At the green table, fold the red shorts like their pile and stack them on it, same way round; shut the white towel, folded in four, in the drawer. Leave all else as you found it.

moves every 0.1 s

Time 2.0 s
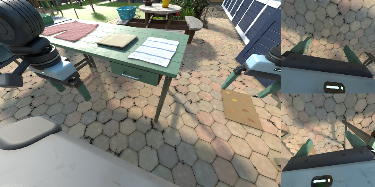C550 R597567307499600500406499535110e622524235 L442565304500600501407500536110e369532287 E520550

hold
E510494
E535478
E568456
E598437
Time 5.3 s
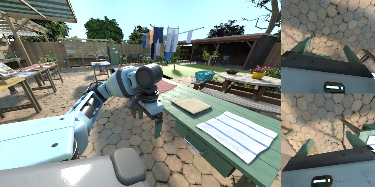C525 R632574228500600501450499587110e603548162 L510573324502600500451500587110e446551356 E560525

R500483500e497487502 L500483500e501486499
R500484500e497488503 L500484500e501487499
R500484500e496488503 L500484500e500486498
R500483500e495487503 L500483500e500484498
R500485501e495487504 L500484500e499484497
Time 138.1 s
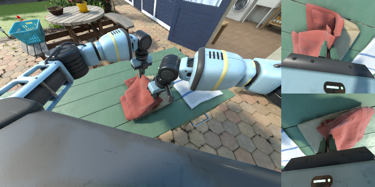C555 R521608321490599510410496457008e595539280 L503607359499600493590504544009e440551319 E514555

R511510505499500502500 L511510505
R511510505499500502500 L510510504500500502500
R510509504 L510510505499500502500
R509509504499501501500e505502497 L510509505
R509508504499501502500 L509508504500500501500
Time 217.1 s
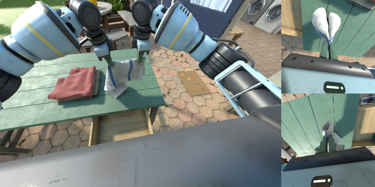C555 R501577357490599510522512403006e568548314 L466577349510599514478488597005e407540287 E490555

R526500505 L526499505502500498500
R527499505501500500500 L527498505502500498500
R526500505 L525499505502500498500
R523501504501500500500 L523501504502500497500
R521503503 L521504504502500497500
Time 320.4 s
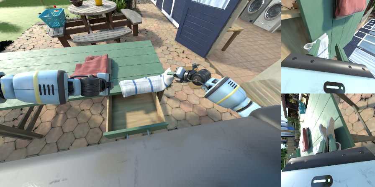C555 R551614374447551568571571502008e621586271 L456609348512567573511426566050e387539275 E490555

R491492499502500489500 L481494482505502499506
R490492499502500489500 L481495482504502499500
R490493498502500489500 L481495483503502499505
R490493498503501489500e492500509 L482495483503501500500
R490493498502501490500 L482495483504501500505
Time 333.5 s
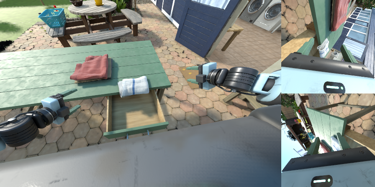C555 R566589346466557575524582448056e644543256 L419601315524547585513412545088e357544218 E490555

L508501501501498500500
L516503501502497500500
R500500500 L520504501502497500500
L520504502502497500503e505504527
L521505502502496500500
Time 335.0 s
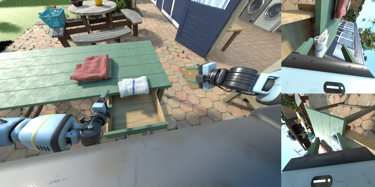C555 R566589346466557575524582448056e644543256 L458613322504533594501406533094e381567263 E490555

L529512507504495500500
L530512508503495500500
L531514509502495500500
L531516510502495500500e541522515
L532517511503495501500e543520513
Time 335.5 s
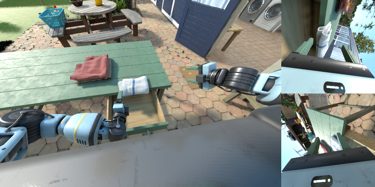C555 R566589346466557575524582448056e644543256 L475620326494528596498404528094e402580273 E490555

L530517512503495501500e542519509
L527516512502495500500e539516505
L522514511502495500500e533513503
L517511511502495500500
L511509511502497500500
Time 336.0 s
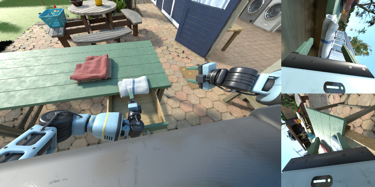C555 R566589346466557575524582448056e644543256 L488628333485523596496403523094e422589276 E490555

L505506512501498500500
L501505516
L500504520
L498503523
L497502525
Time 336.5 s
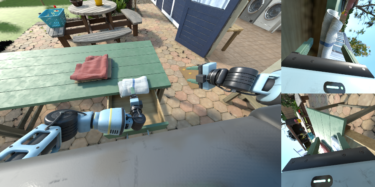C555 R566589346466557575524582448056e644543256 L488630344484523596496403522094e427589277 E490555

L496502525e504493506
L496501521
L498500512
L499500504
hold
hold
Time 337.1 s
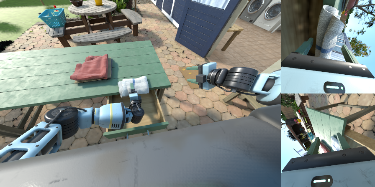C555 R566589346466557575524582448056e644543256 L487631351484523596496403522094e428587278 E490555

hold
L500500500500500500479
hold
L500500501
hold
hold
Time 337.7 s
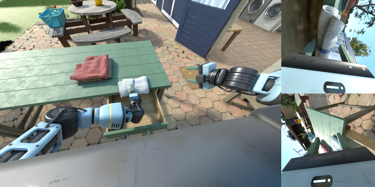C555 R566589346466557575524582448056e644543256 L487631351484523596496403522073e428587278 E490555

L500500500500500500482
hold
hold
hold
L500500500500500500485
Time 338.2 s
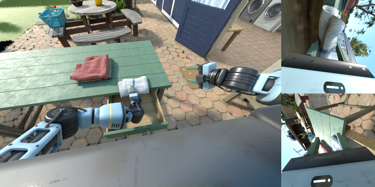C555 R566589346466557575524582448056e644543256 L487631351484523596496403522055e428587278 E490555

hold
hold
hold
L500500500500500500460
hold
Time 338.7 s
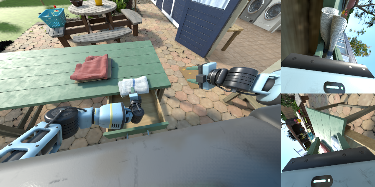C555 R566589346466557575524582448056e644543256 L487631351484523596496403523020e428587278 E490555

hold
hold
hold
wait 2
L500498497
L500497494
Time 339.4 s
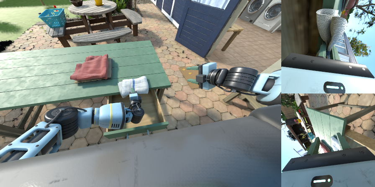C555 R566589346466557575524582448056e644543256 L487630351484523596496403522013e428587278 E490555

L500497492
L500498491499500500500
L501499490498500500500
L501500490497500499500
L500503489496500499500
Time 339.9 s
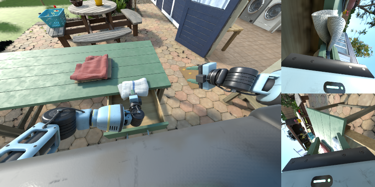C555 R566589346466557575524582448056e644543256 L487630346484526595496403526013e425587278 E490555

L500505488495500499500
L501507488494500499500
L501508488493500499500e497500500
L500509488492500498500e497499500
L499510490491500498500
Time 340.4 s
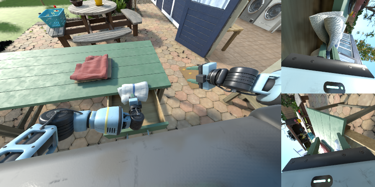C555 R566589346466557575524582448056e644543256 L487633339485537592494407537013e423588277 E490555

L500511491490500498500
L500513491490500498500
L500513492490500498500
L499513493489500498500
L500512493489500498500
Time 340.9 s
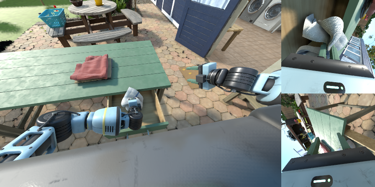C555 R566589346466557575524582448056e644543256 L487640334486554583491416554012e421589275 E490555

L500512493489500498500
L500511494489500498500
L500511495489500498500
L500510495490500498500
L499510495490500499500
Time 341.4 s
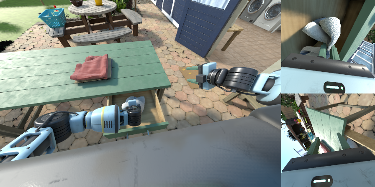C555 R566589346466557575524582448056e644543256 L487646331488570571488428569012e420590275 E490555

L500509495490500499500
L500509495491500498500
L500508496491500498500
L500507496491500499500
L501506496492500499500e501497503
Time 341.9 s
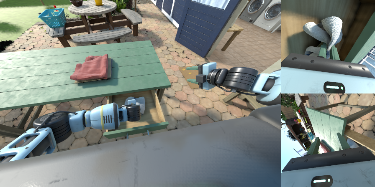C555 R566589346466557575524582448056e644543256 L487651329490581558487441580012e420590275 E490555

L501506496493500498500e500497502
L500506496493500498500
L500505496494500499500
L500503498496500500500
hold
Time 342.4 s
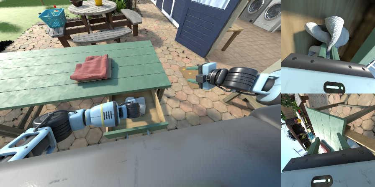C555 R566589346466557575524582448056e644543256 L487654327491586550486449585012e420589275 E490555

hold
hold
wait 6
L500495500500500500500
L500489501501500500500
L500485501502500500500
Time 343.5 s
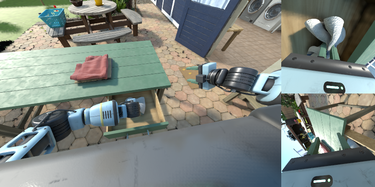C555 R566589346466557575524582448056e644543256 L487651328491585551486448584012e420588276 E490555

L499483502502500500500
L499482503502500500500
L499481503503500501500
L500481503503500501500
L499480503504500501500
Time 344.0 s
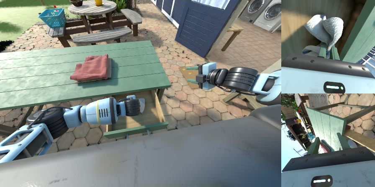C555 R566589346466557575524582448056e644543256 L487640329491582556486443581012e418585277 E490555

L499479504506500501500
L499479505509500501500e498492505
L499480506510500502500
L499480506511500502500
L499481506511500502500
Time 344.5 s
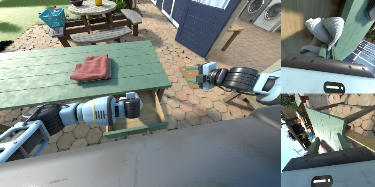C555 R566589346466557575524582448056e644543256 L486629332489572569488430571012e417581279 E490555

L498483506510500502500
L499484506509500501500
L499485505509500501500
L499487504509500502500
L499489504507500502500
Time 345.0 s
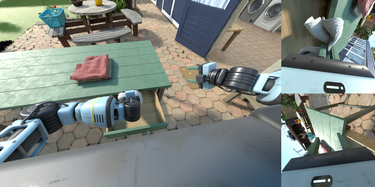C555 R566589346466557575524582448056e644543256 L485621334487559579490420559012e416580280 E490555

L499493503504500501500
L500498501502500500500
hold
hold
hold
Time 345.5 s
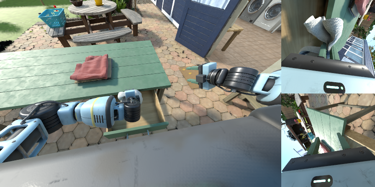C555 R566589346466557575524582448056e644543256 L485620335487558581490418557012e416579280 E490555

hold
hold
hold
hold
hold
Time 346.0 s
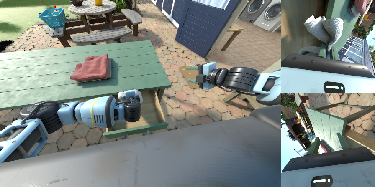C555 R566589346466557575524582448056e644543256 L485620335487558581490418557012e416579280 E490555

hold
hold
hold
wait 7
L500500501498500500500
L499500502495500499500
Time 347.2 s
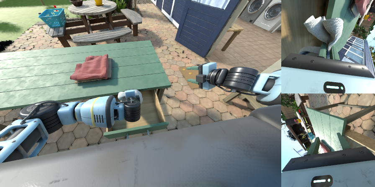C555 R566589346466557575524582448056e644543256 L485620335487559580490419558012e416579280 E490555

L499499502493500499500e499493503
L499500502492500499500
L500500502491500498500
L500500502489500498500
L499499503488500498500
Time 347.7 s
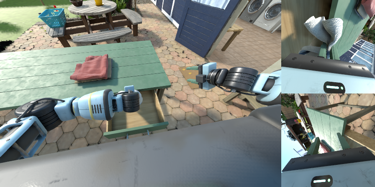C555 R566589346466557575524582448056e644543256 L485620336489572569488430571012e416576282 E490555

L500500503488500498500
L500500503488500498500
L500499502487500497500
L499499502486500497500
L499499502487500498500
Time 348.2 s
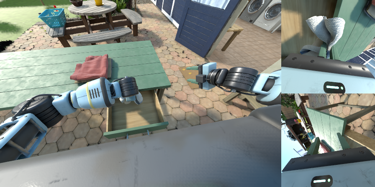C555 R566589346466557575524582448056e644543256 L485620338492586550486449585012e416574283 E490555

L500499503487500498500
L500499503487500498500
L499499502487500498500
L499498502488500497500
L500498502489500498500
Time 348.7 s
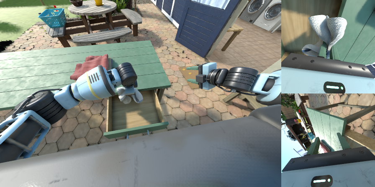C555 R566589346466557575524582448056e644543256 L484619339496596529484471594012e420571285 E490555

L499499501489500498500
L499499502489500498500
L500499502490500499500
L500499501492500499500
L500499501493500499500
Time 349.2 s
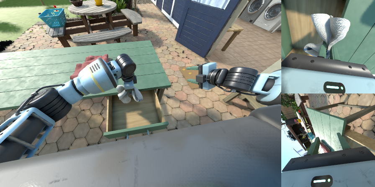C555 R566589346466557575524582448056e644543256 L484619340498599511484489598012e424570287 E490555

L500499501495500499500
L499499500
hold
hold
hold
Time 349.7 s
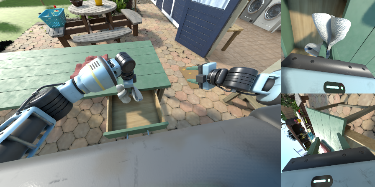C555 R566589346466557575524582448056e644543256 L484618340499600507484493598012e425569287 E490555

hold
hold
L501500499
hold
hold
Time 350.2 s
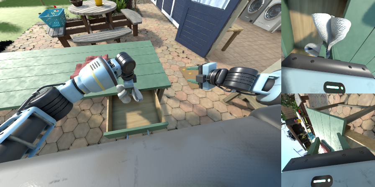C555 R566589346466557575524582448056e644543256 L484618340499600507483493598012e425569287 E490555

hold
hold
hold
hold
hold
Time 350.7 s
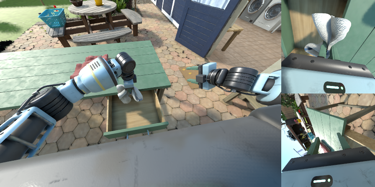C555 R566589346466557575524582448056e644543256 L484618340499600507484493598012e425569287 E490555

hold
hold
L501500498499497500500
L502500497499493500500e500498501
L504500496499491499500
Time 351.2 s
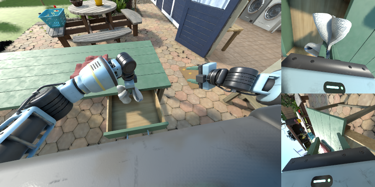C555 R566589346466557575524582448056e644543256 L485618339498600507477493597012e425569287 E490555

L504500496499491499500
L505500496498490500500
L505500496498489500500
L506500496499488499500
L505500496499488499500
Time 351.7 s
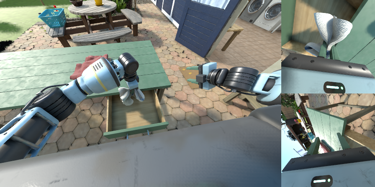C555 R566589346466557575524582448056e644543256 L488618337498600504458495591012e427570287 E490555

L506500496499487499500
L507500496499487499500
L508500495499487499500
L508500495499486500500
L508500496499485500500
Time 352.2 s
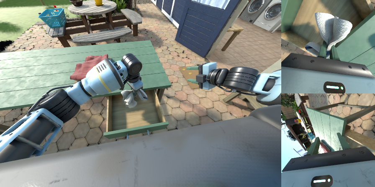C555 R566589346466557575524582448056e644543256 L492618334498600502437497578012e430572287 E490555

L508500496499485499500
L509500495499485499500
L509501495499485499500
L509501496499485499500
L509500497499485500500
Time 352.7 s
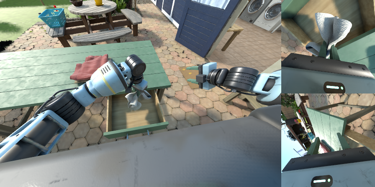C555 R566589346466557575524582448056e644543256 L496619332500600500418500557012e434574286 E490555

L510501497499485500500
L511502497500485500500
L511503497500485500500
L511503497500485500500
L510504497500486500500
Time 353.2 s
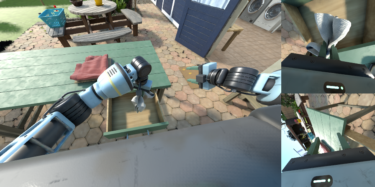C555 R566589346466557575524582448056e644543256 L502620330500600500405500532012e440576286 E490555

L511504497500486500500e508501499
L511504498500486500500
L511504498500487500500
L511505498500488500500
L511505499501488500500
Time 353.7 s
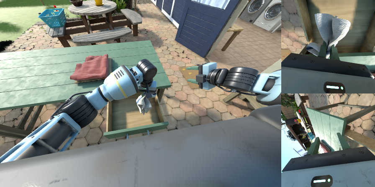C555 R566589346466557575524582448056e644543256 L508623329499600500400499509012e445578285 E490555

L511505499500488499500
L510505499500488500500
L509504499500489500500
L509504498500490500500
L508504499500491500500
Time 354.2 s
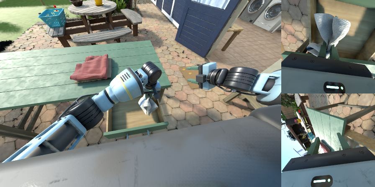C555 R566589346466557575524582448056e644543256 L514625328500600500401500489012e451579283 E490555

L507504499500492500500
L504502500
L502500500
hold
hold
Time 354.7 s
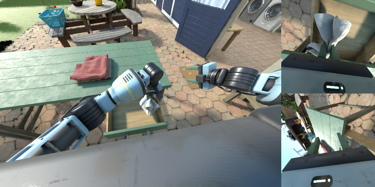C555 R566589346466557575524582448056e644543256 L515626328500600500401500484012e453579283 E490555

hold
hold
hold
hold
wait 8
L499501500501499497500
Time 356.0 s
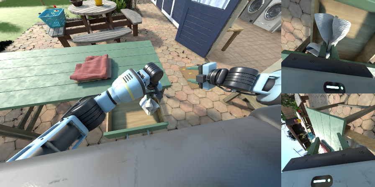C555 R566589346466557575524582448056e644543256 L515626328500600500401500484012e453579283 E490555

L498501500501499495500
L498502499501499493500
L498502500502499491500
L498502500502499490500
L498502499502500490500
